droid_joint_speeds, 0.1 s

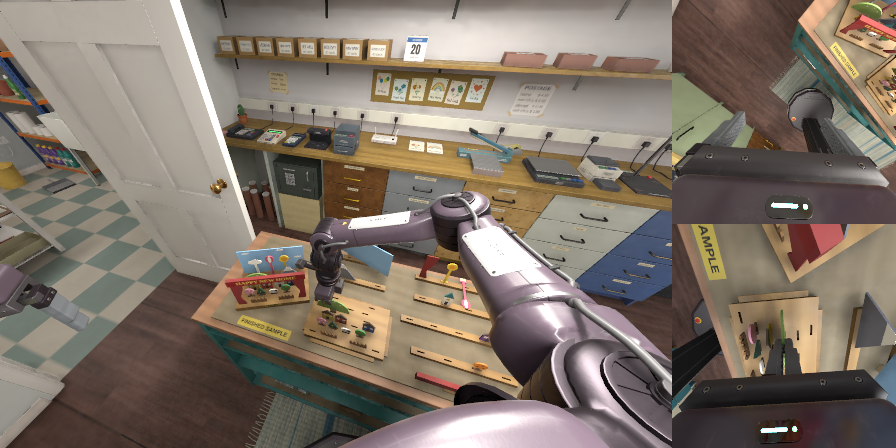R joints 79 31 -107 82 -66 -6 -89, 487 -147 103, 0 0 -100, 77 -63 0, 2. L joints -15 135 21 113 -70 39 134, 418 344 431, 0 0 -100, -1 -100 0, 110. Torso joints 894. Base. Head -22 42. Camera 122 -18 776, 69 -29 -67, -38 -93 1

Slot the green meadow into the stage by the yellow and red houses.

[-0.06, 0.09, -0.02, 0.10, 0.17, -0.15, -0.01, 1.00, 0.01, 0.00, 0.00, 0.01, 0.00, 0.00, 0.00, 0.00, 0.000, 0.000, 0.000, 0.00, 0.00, 0.00]
